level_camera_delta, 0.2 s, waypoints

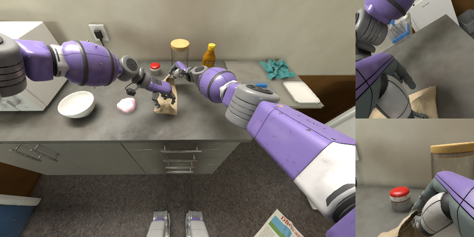R -46 444 603, -69 70 20, -2 -29 96, 0, tips 9 44 121, 17 51 124, 6 45 63, -10 43 56. L -57 455 410, 9 100 -1, -97 8 -21, 32, tips 15 -14 125, 15 -79 125, 6 -43 74, -10 -40 66. Base. Head 0 54. Camera 1412, 0 81 58, 100 0 0

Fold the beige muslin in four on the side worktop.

R500500500500500500500t510526486i505473484m500499501r500499500 L486491506499488492499t500500500i500500500m499500500r500500500 B500500500 E500500
